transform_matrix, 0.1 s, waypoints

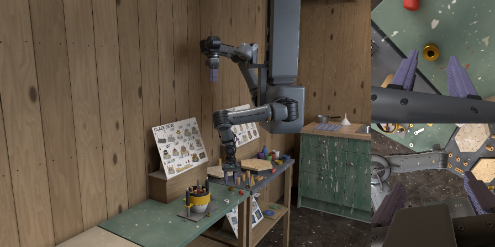R 392 5 693, 0 0 -100, 0 -100 0, 94. L 289 -11 57, 1 1 -100, 100 9 1, 46. Base. Camera 632 1813 774, -4 -98 -18, -100 4 -2
right matrix: 1.000 0.000 0.000 0.392 0.000 -1.000 -0.001 0.005 0.000 0.001 -1.000 0.693; gripper: 0.094
left matrix: -0.089 0.996 0.005 0.289 0.996 0.089 0.009 -0.011 0.009 0.006 -1.000 0.057; gripper: 0.046
base: 0.000 0.000 0.000

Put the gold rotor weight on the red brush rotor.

right matrix: 1.000 0.000 0.000 0.392 0.000 -1.000 0.000 0.005 0.000 0.000 -1.000 0.693
left matrix: -0.090 0.996 0.003 0.287 0.996 0.090 0.003 -0.014 0.003 0.003 -1.000 0.056
base: -0.001 0.000 -0.001
